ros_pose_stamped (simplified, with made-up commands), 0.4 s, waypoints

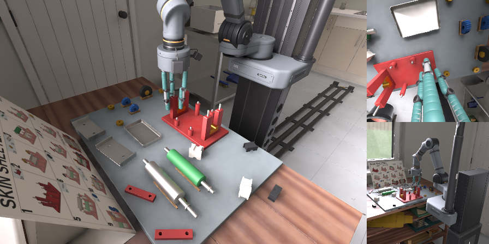R 529 -8 89, -1 -1 -100, 52 -85 0, 38. Base. Camera 914 474 467, -54 -60 -60, -76 65 3
pose: {position: {x: 0.5286, y: -0.0081, z: 0.0895}, orientation: {x: 0.963, y: 0.271, z: -0.004, w: 0.003}}
gripper: {position: 0.0380}
base: {forward: 0.0000, left: 0.0000, turn_left: 0.000}

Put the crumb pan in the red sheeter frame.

pose: {position: {x: 0.5294, y: -0.0082, z: 0.1559}, orientation: {x: 0.963, y: 0.271, z: -0.005, w: 0.001}}
base: {forward: -0.0003, left: 0.0000, turn_left: 0.000}
